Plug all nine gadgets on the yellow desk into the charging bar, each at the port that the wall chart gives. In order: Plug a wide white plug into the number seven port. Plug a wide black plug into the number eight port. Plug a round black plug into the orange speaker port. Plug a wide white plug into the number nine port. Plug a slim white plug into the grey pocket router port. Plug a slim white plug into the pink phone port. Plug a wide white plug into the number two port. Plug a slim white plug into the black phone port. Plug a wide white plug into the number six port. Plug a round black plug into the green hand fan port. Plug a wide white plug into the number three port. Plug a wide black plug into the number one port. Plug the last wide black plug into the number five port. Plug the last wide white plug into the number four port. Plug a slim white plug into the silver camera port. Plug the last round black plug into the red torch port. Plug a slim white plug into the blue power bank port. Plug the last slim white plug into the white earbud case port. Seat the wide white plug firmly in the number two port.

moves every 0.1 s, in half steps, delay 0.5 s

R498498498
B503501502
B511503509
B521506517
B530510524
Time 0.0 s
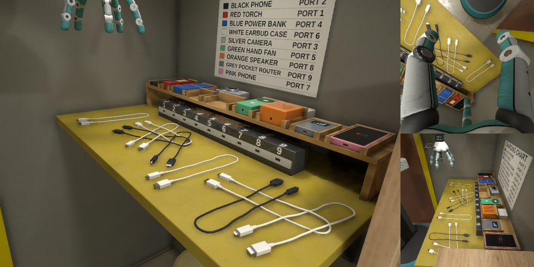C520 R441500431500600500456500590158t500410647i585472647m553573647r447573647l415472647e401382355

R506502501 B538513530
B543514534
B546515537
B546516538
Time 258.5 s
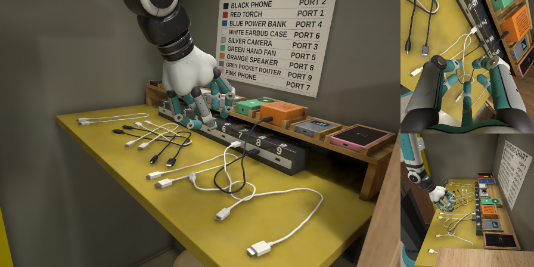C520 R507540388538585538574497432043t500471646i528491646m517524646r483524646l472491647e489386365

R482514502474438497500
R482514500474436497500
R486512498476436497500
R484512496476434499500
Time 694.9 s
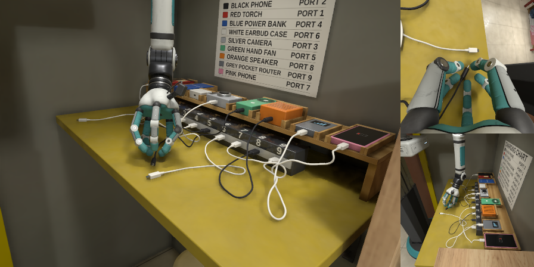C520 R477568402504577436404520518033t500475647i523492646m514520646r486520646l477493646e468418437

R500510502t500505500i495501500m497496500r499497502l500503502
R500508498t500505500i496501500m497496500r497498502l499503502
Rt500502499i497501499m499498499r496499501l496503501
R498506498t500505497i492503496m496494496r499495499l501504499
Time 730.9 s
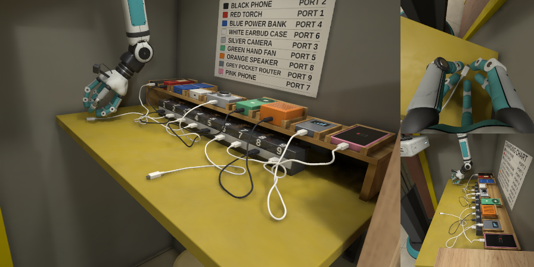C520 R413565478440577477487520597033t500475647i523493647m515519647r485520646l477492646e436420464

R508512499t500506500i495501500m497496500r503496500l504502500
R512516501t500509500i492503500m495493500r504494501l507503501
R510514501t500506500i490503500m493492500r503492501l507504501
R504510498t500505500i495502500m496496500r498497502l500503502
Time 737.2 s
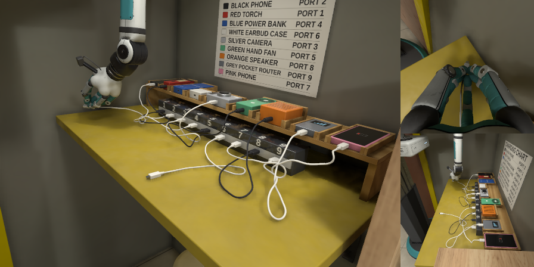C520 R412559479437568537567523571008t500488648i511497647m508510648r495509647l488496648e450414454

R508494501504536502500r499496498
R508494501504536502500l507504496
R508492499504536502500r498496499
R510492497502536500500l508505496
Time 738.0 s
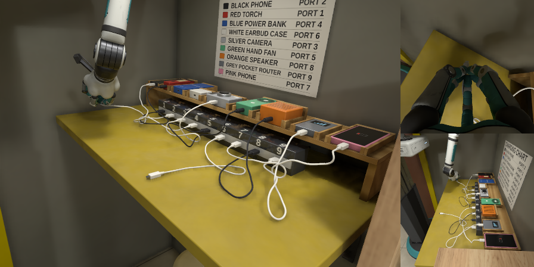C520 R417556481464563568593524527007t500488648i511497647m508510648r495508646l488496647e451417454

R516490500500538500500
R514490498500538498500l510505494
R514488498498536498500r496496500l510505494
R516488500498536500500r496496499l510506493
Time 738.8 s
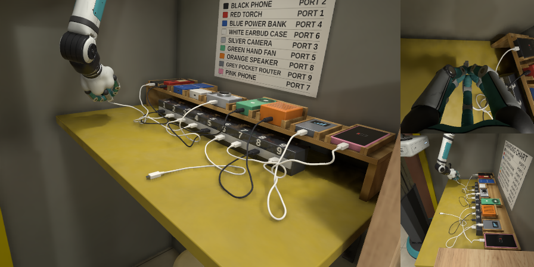C520 R425553482506564577593524473008t500488648i511497647m508510648r495509647l488496648e436416463

R504496498500510498500r502499499l499500500
R500498498500504500500r501499499l501500500
Rl501500499
hold
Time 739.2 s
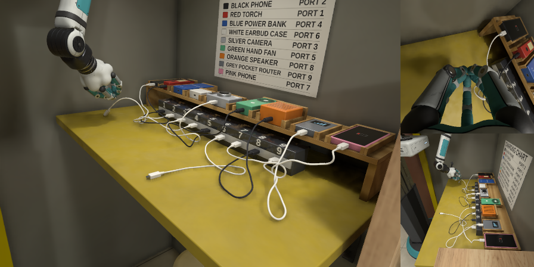C520 R429551482524564573584524451009t500488648i511497647m508511648r493509647l490497647e423414468

hold
hold
R500500498500494500500t500501499m499498499
R500500498500486500500t500500499i501499500m500499499r500500499l500500499
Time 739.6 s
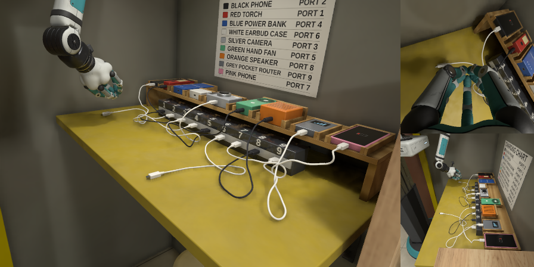C520 R429550482528564571581524447009t500488648i511497647m507511648r493510647l489496647e420414468

R498500500500478500500t500497499i504498500m502502499r498503499l497499500
R496502500498470500500t500500499i501499500m500499499r500500499l499500500
R496502500498464502500t500498499i504499500m501502499r498502500l497499500
R496500502498462502500t500499500i502500500m500501500r499501500l499500500
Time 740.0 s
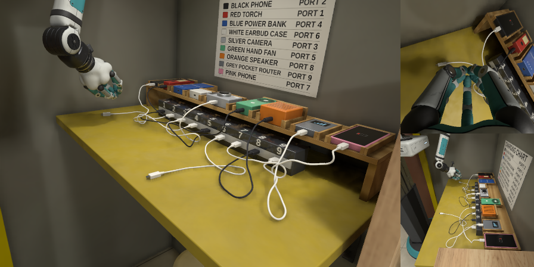C520 R429550482527564572582524448009t500488648i511497647m508511648r493510647l489496647e421414468

R496500502498462500500t500495500i505499500m503504500r497504500l495498500
R496500502498462500500t500498500i501499500m501501500r499501500l498499500
R496500504498464502500t500496500i504498500m503504500r497504500l496499500
R496500504498464502500t500499500i501499500m501501500r499501500l498500500
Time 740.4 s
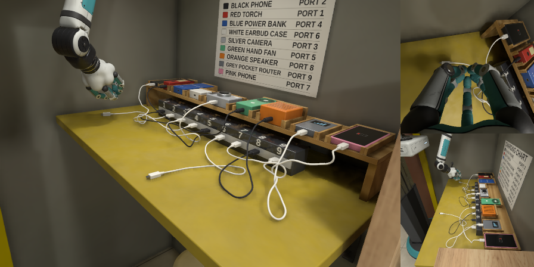C520 R428551483511565575591523466011t500486647i513496647m508511647r492511646l487496647e434413463

R496500502498462500500t500496500i505499500m503504500r497504500l496499500
R496498502498462500500t500493500i507498500m504506500r496506500l493498500
R496498504498464500500t500490500i510497500m506508500r494508500l490497500
R496498504498464500500t500489500i511496500m507509500r493509500l489496500
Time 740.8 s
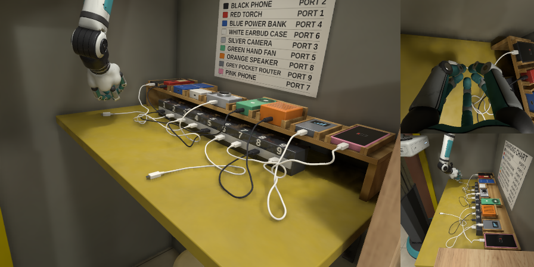C520 R426552484490567574597523492018t500483646i516495647m510514647r490514646l484495647e445411457

R496498504498464500500t500489500i511496500m507510500r493510500l488496500
R496498504498464500500t500489500i512496500m507510500r493510500l489496500
R494498503498464500500l492497500
R494498503498464498500
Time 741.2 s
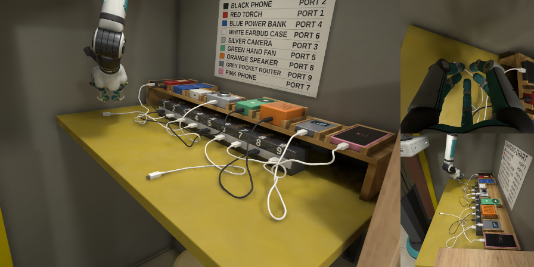C520 R425552485471568567596522519032t500476647i522493646m514519646r486519646l478493646e451408452

R494498503498464498500
R494498503498462500500
R493496505498462500500
R493498505498464498500
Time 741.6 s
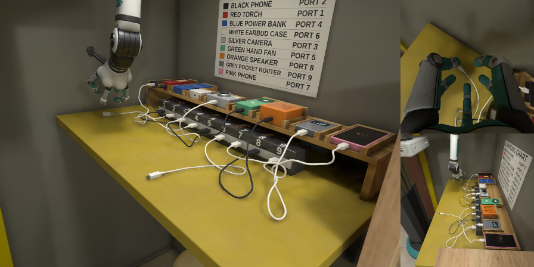C520 R423552486454569556587522544058t500462647i535488646m522530646r478530646l465489646e452407450

R494498503498464498500
R494498503500464498500
R494498503500464498500
R494498503498464498500
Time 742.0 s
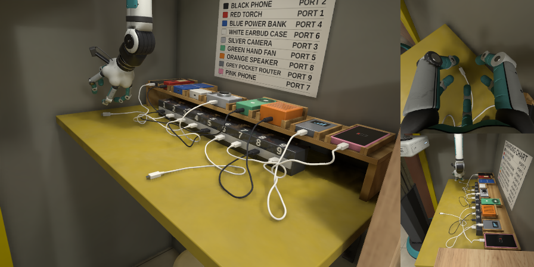C520 R422552487441570540571522567062t500461647i538488646m523531646r477531646l463488646e451407451

R493500505498464498500
R491502505500464498500
R492510503500464498500
R492516503500464498500
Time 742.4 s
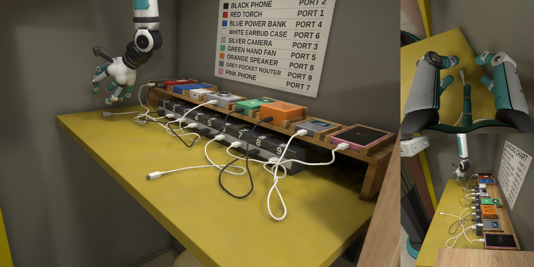C520 R420552488434572522551521584062t500461647i538488646m523531646r477532646l463488646e448408454

R491520505500464498500
R491522505500464498500
R492522503500464498500
R494522503500468498500
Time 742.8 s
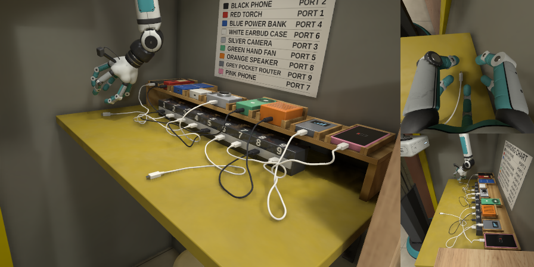C520 R418553489431573503526521594062t500461647i538488646m523531646r477532646l463488646e443411458

R494516501500476498500
R496510500500484498500
R498504498502492498500
hold
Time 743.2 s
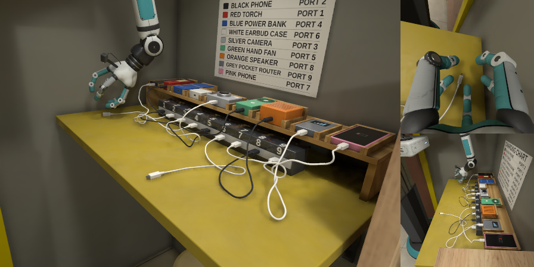C520 R417559490434574484499521598062t500461647i538488646m523531646r477532646l463488646e439419462

R500496498500500500500
hold
hold
R498506496
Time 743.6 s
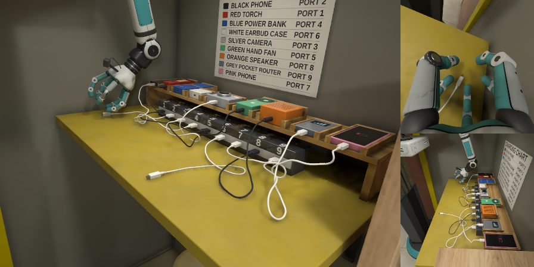C520 R416562490438574475486521597062t500461647i538488646m523531646r477532646l463488646e436423464

R497514494
R495518493
R495516491
R499508488
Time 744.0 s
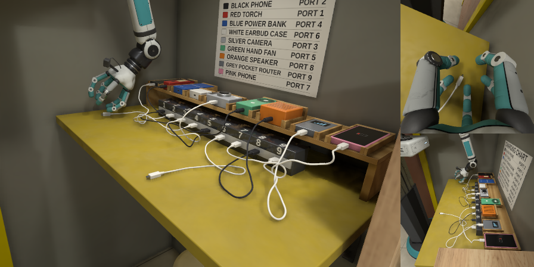C520 R416561490438574475486521597062t500461647i538488646m523531646r477532646l463488646e436423465

R504500486
R506496487
R506494487
R504492486
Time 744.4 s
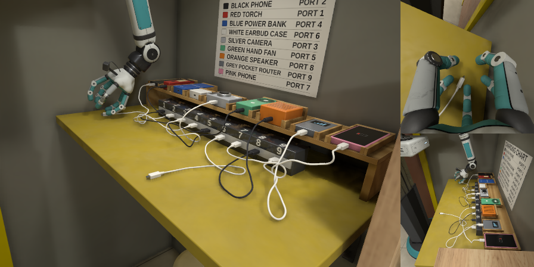C520 R415565489438574475486521597062t500461647i538488646m523531646r477532646l463488646e436426465

R503492488
R503490494
R502488500t500502500i499501500m499499500r500499500l501501500
R505490509500500502500t500501500
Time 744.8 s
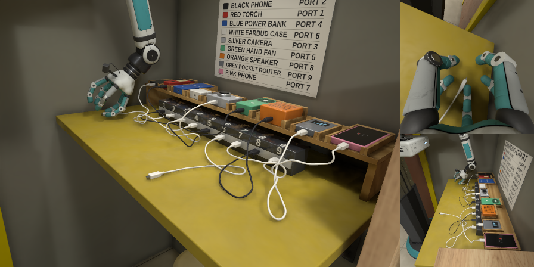C520 R416565487438574475486521597062t500461647i538488646m523531646r477532646l463488646e437425464

R507492513t500507498i490503497m494492497r505492498l510503497
R509494513500500502500t500501500i499500500m500499500r500500501l501500500
R507496511500500502500t500502501i497501501m499498501r502498501l502500501
Rt500506499i492502498m495493498r505493498l508502498
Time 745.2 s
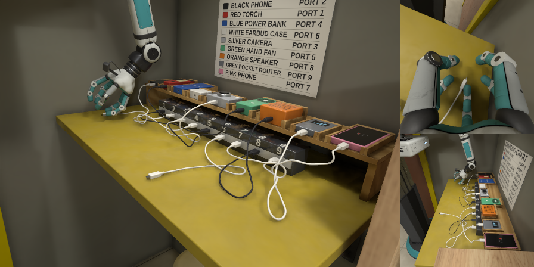C520 R417563486438574475486521597062t500461647i538488646m523531646r477532646l463488646e437423464

Rt500517493i477507490m486480490r515480489l523508490
R500498498t500502500i498500500m499499500r501498500l502501500
Rt500494502i508498503m505507503r496506503l492498503
R498498498i513496506
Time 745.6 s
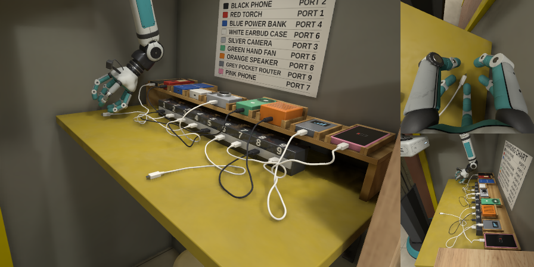C520 R418562489437573475486521597055t500465646i534489646m521528646r479529646l467489646e438425464

R493496495500502498500t500492501i510497502m506509502r494509502l490497502
R485492494500504496500t500492501i509497501m505508501r494508501l491497501
R484496496t500493500i508498500m505506500r495507500l492497500
R486502498m503504500
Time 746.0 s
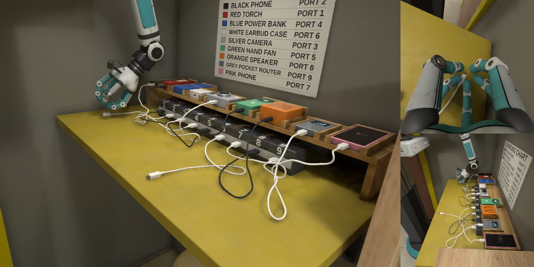C520 R419562489437573475486521597039t500471645i525491644m516521644r484521644l475492644e438425464

R492508497t500498500
R499512494
R501514492
R501512490
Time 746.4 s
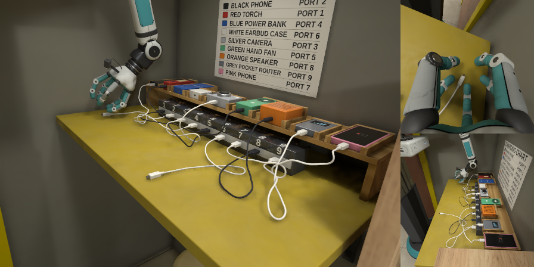C520 R416562489438574476488521597063t500461647i537488647m523532647r477532647l463488647e436423464

R501504488
R504498486
R504496486
R504494486502500500500
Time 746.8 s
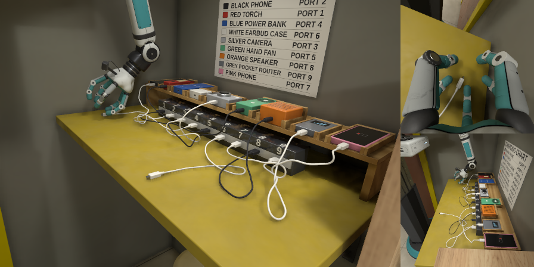C520 R415565489437574476488521597067t500459647i540488647m524533646r476534646l460487646e436425465

R504494486
R504494484
R504496484
R506496487
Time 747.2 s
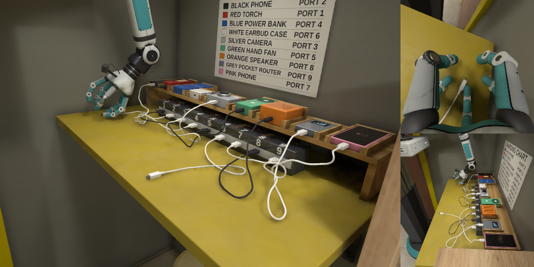C520 R416565486437574476488521597067t500459647i540488647m524533646r476534646l460487646e437425464

R505492494
R502486502
R501486510
R502488516498500502500
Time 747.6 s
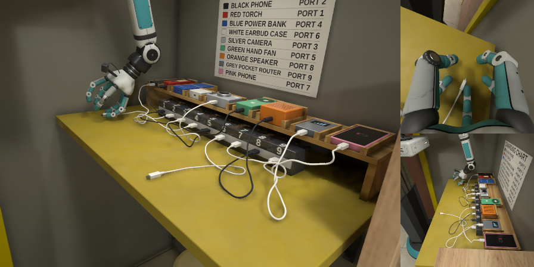C520 R417565484437574477488520597067t500459647i540488647m524533646r476534646l460487646e438424463

R504490519
R502494516500500502500
hold
R500498500
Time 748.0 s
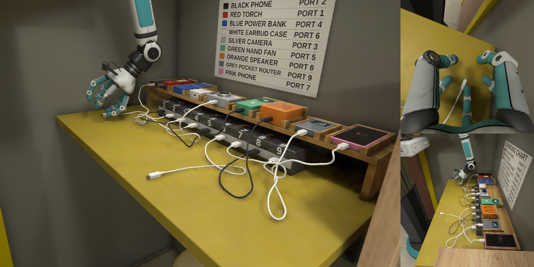C520 R417563484437574477488520597067t500459647i540488647m524533646r476534646l460487646e438422463

hold
hold
R499498490500498500500
R498500482500494500500
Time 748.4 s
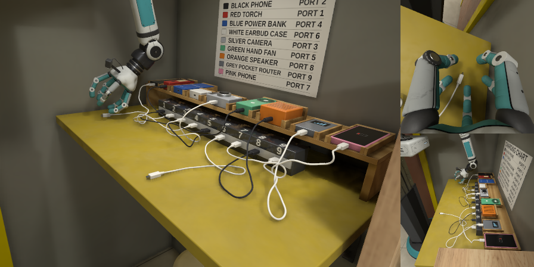C520 R418562488436573476488521597067t500459647i540488647m524533646r476534646l460487646e438423463

R499500476502490500500
R499500472502490498500
R499502478500492498500
R500504484500494500500
R499506490500496500500
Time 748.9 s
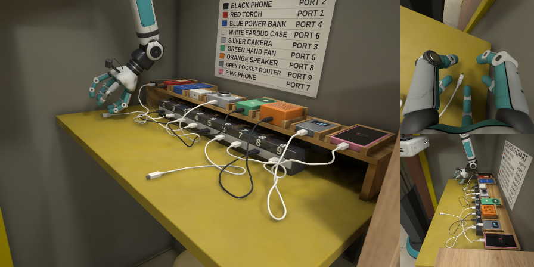C520 R418562487437573475486521597067t500459647i540488647m524533646r476534646l460487646e438423463

R501508494
R501504492
R503500488
R503500488
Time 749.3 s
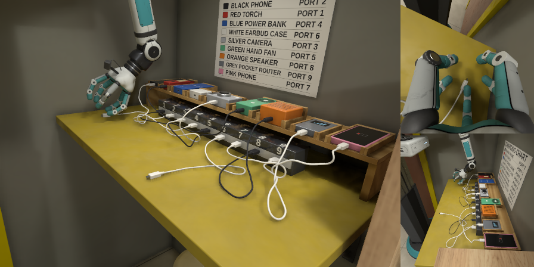C520 R418563482439574471480521596067t500459647i540488647m524533646r476534646l460487646e438423463

R503500488r498500501
R505500489
R505502489
R503502490
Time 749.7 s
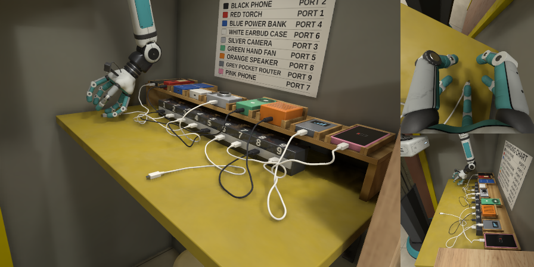C520 R418564481439574471479520596066t500459647i540488647m524533646r477533646l460487646e438423463

R501500492r500501500
R500494496
R502488500
R501484506
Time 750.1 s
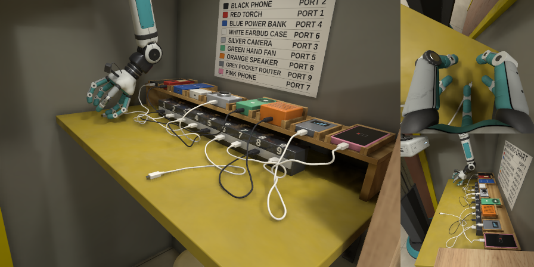C520 R419564479439574471479521596067t500459647i540488647m524533646r475533647l460487646e439423463

R499484512
R496490520500500502500
R495496526
R495498524500500502500
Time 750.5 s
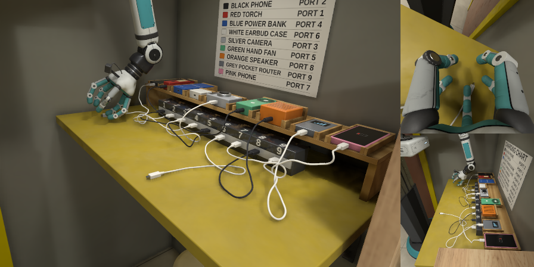C520 R420563478439574471479521596067t500459647i540488647m524533646r475534647l460487646e440423462

R496496520
hold
hold
hold
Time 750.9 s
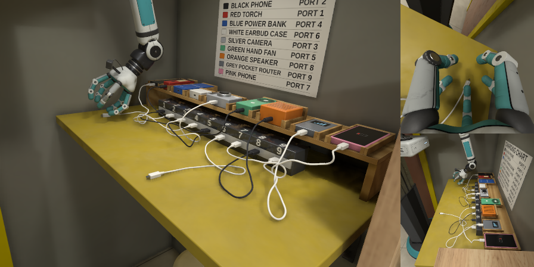C520 R419562483439573471479521596068t500459647i540488647m524533646r475534647l460487646e438423463

R500498498
R500498498
R497500490
R496502481500502498500
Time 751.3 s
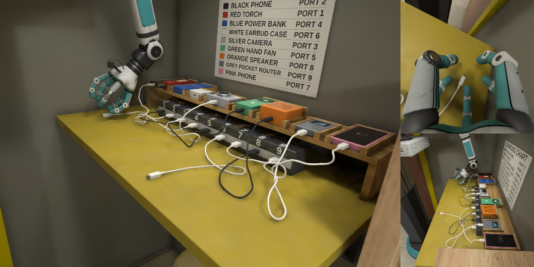C520 R419561486438573471479521596068t500459647i540488647m524533646r475534647l460487646e437424464

R496502479
R496502479500500498500
R498506486
R499506494
R500506498
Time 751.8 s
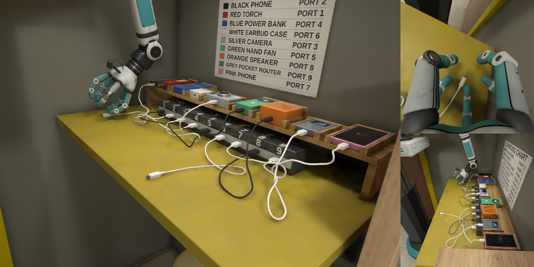C520 R418562484439573471480521596068t500459647i540488647m524533646r475534647l460487646e438423464

R500504500
R498502502r499500500
R493500505
R493500507r498502501
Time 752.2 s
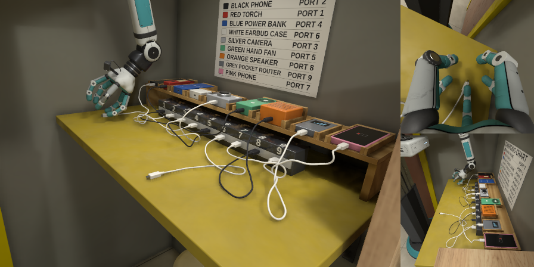C520 R418563482439574471480521596068t500459647i540488647m524533646r475534647l460487646e438423464

R495502507
R495502507
R495502506r496504501
R496504504
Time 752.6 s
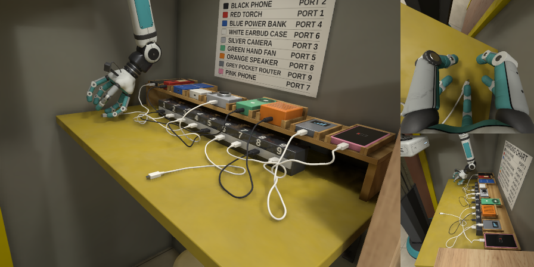C520 R417564483439574471480521596066t500459647i540488647m524533646r477532646l460487646e437424464

R496504502r495504502
Rr496501501
R500496498r500499500
R500490498r502498499
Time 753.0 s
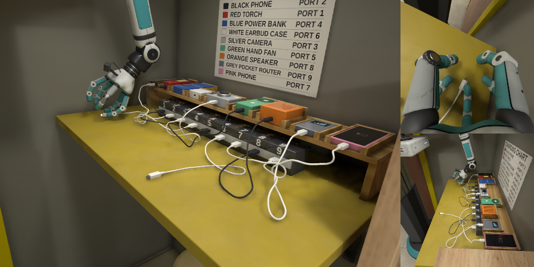C520 R416564485439574471480521596065t500459647i540488647m524533646r478532646l460487646e436425465

R502486500
R501484508
R502484516
R502488520500500502500
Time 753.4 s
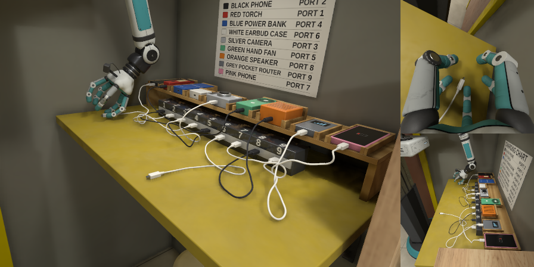C520 R416565486439574471480521596069t500459647i540488647m524533646r474535647l460487646e436426465

R500494518
R499496508500500502500
R500498500
R500498498
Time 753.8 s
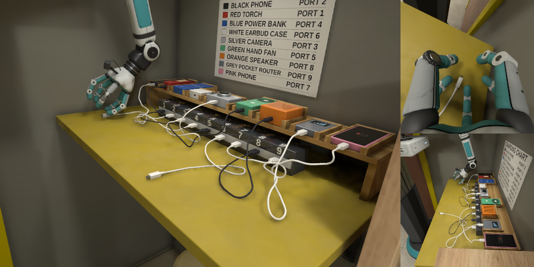C520 R416562488439574471480521596067t500459647i540488647m524533646r475534646l460487646e435424465

hold
R500498496t500502500i498500500m499499500r501499500l501500500
R500502486503496494500t500501500i499500500r500499500
R500504478505490491500t500504499i494502499m497495499r503495499l505502499
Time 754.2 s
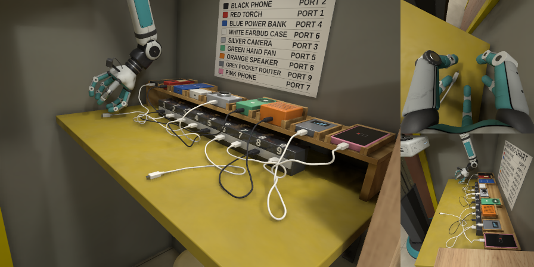C520 R416561491438573471479521596067t500459647i540488647m524533646r476534646l460487646e435426465

R500502482503492492500t500501500i499500500m500499500r500499500l501500500
R503504492t500504500i496501500m498497500r502497500l503501500
R506506501t500504501i496501501m498497501r502497501l503501501
R506506501t500505500i496501500l505502500
R504506498t500505500i495502500m497497500r503496500
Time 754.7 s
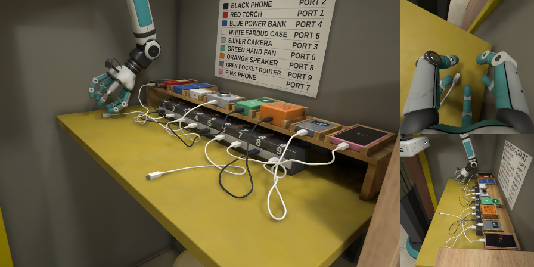C520 R417562489442576470477520595064t500460646i538488646m523532646r476533646l462487646e434423465

R502508498t500505500i495502500m497496500r504496500l504502500
R502510500r503496500l504501500
R502514500t500501500i499500500m499499500r501499500l501500500
R502514498t500504499i494502498m496495498r503495498l505501499
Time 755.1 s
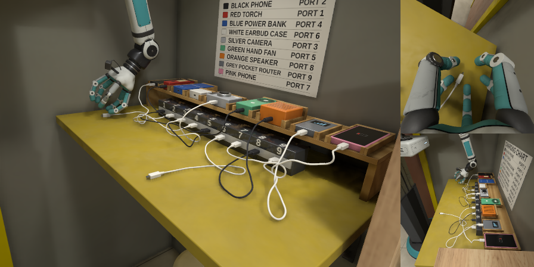C520 R418564488443576469476520595056t500465647i534489647m521529647r478529647l465489647e434424465

R500510496t500502500i498501500m499498500r501498500l501500500
R496506496t500505500i495501500m497496500r503496500l504501500
R494504495t500507501i494502501m496495501r504495501l506502501
R498504498t500510500i491503500m494492500r506492500l509503500
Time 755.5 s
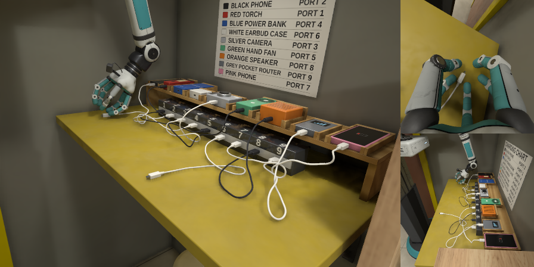C520 R418566489443576469476520595046t500470647i529491647m519525647r482525647l469490646e435428465

R502504498t500505500i495502500m497496500r503496500l511504500
R504504498t500505500i494502500m497495500r503495500l505502500
R504502498m498497500r503496500l505502500
R502500498t500504498i496501498m497496498r502496498l503501498
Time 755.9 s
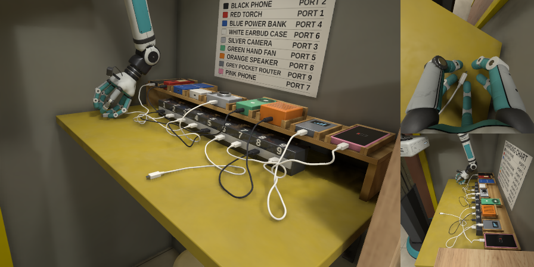C520 R418569488443576469476520595037t500475647i525492647m516521647r484522647l473491646e434429466

R500500498t500506496i492502495m495493495r505493495l507503495
Rt500500499i499500500m499499500r500498500l502501500
Rt500498501l500502501
Rm502503503r496502502l496501502
